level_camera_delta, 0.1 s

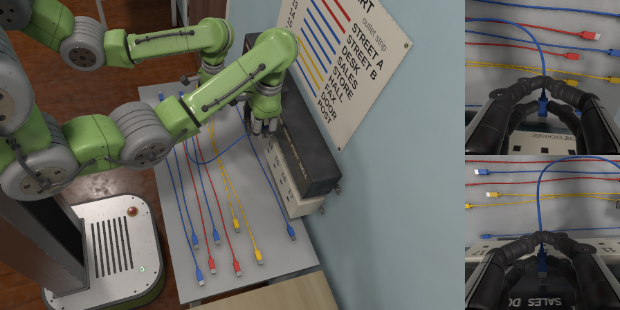R 127 690 526, 0 100 0, -28 0 96, 0, tips 18 -5 146, 18 4 147, -18 10 146, -18 -13 146. L 10 801 692, 0 100 -1, -35 0 94, 0, tips 18 5 146, 18 -3 147, -18 -10 145, -18 13 145. Base. Camera 925, 8 84 54, 100 -10 0

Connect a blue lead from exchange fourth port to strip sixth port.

R505500502t500531479i500457464m500456468r500543469 L500500500t500469478i500543464m500541471r500458472 B500500500
